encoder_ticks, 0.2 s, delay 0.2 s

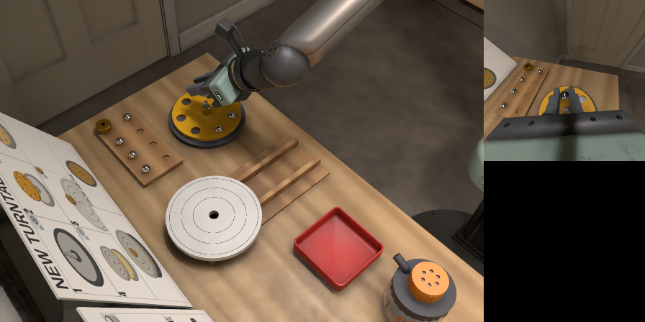R joints 72 40 41 102 -107 41 -71, 491 -512 908, 28 -74 -61, -94 -35 0, 16. Torso joints 420. Base. Camera 894 94 1622, -39 -46 -80, -76 65 0
2868,2498,2518,3207,828,2518,1242,16,420,0,0,2048

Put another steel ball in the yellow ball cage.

2926,2462,2515,3327,738,2500,1349,10,421,0,0,2048
